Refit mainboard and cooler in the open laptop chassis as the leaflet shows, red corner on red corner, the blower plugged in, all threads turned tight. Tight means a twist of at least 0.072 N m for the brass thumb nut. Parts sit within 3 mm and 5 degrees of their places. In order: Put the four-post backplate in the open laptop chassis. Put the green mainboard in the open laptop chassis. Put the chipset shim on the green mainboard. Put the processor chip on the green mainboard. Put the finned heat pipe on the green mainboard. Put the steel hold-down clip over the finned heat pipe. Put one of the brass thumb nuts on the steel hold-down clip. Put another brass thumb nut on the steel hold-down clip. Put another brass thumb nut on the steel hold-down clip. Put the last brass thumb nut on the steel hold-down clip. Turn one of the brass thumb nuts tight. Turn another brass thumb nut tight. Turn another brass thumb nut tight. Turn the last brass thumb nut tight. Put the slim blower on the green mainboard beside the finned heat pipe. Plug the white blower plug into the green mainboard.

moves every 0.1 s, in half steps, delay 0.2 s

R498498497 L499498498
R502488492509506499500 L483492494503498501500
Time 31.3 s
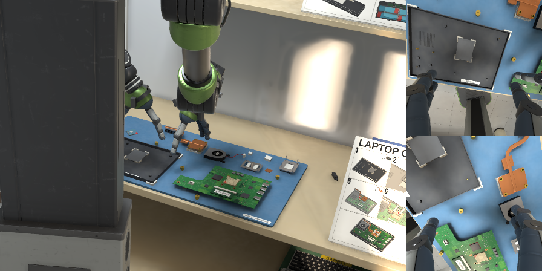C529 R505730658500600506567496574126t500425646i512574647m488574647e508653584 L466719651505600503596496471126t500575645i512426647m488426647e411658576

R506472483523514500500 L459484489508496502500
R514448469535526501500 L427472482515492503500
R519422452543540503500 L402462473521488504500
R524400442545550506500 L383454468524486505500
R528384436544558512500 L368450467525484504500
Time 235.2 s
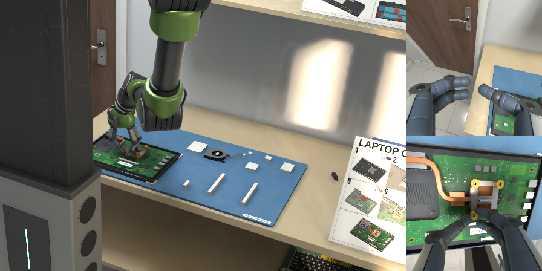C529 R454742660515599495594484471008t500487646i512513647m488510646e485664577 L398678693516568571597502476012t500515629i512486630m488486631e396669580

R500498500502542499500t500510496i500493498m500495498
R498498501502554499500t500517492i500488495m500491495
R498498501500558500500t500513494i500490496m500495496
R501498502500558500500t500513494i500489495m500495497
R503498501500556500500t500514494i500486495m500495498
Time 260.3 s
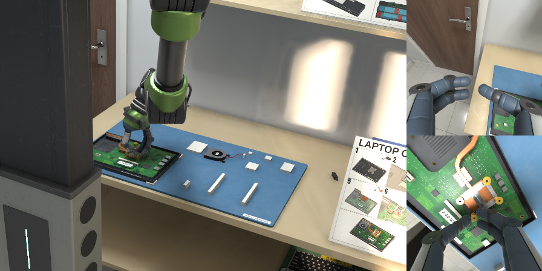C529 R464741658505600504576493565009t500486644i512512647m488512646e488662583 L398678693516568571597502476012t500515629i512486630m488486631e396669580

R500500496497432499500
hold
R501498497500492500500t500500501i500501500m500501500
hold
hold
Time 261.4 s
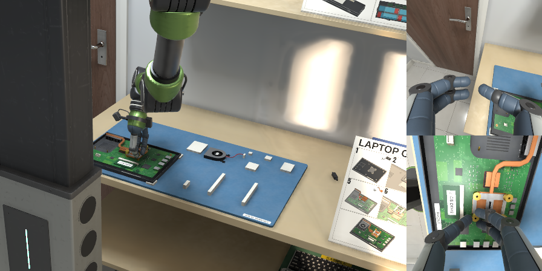C529 R464741657502600505527495596004t500488645i512509647m488510647e485658591 L398678693516568571597502476012t500515629i512486630m488486631e396669580

R497498499500594500500t500507497i500496498
R499498498500576500500t500506498
R499498498501558502500t500504499
R500498500501548502500
R500498500501546502500
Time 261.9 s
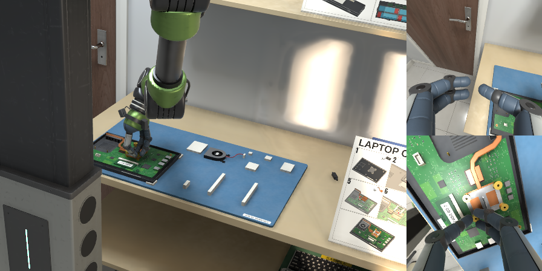C529 R464741657504600504569494572002t500489645i512507646m488509646e487661586 L398678693516568571597502476012t500515629i512486630m488486631e396669580

R500498500500550500500
R500500500500576500500
R500498500500600500500
R500498500501598502500
R502498499501578502500
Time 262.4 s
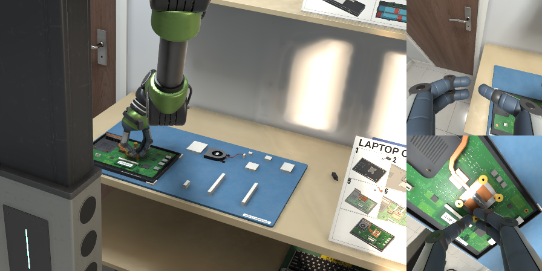C529 R464741658505600502592495540002t500489645i512507646m488509646e489663581 L398678693516568571597502476012t500515629i512486630m488486631e396669580

R502498499503558501500t500505498
R502500499502548499500t500504498
R502498499502546499500
R502500499500550500500i500498499
R502498499500576500500
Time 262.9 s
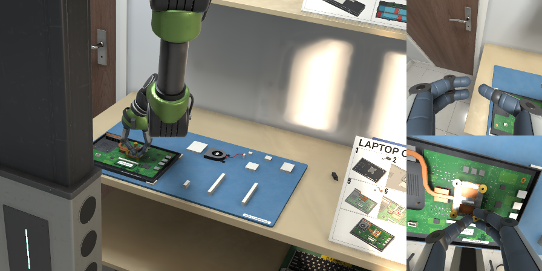C529 R464741658505600499599495484002t500489645i512507646m488509646e490666572 L398678693516568571597502476012t500515629i512486630m488486631e396669580

R503500501500604500500
R504498498502622499500
R504498498502624499500t500505498i500498499
R502498499503594501500t500506498m500496498
R500498500503554501500i500498499
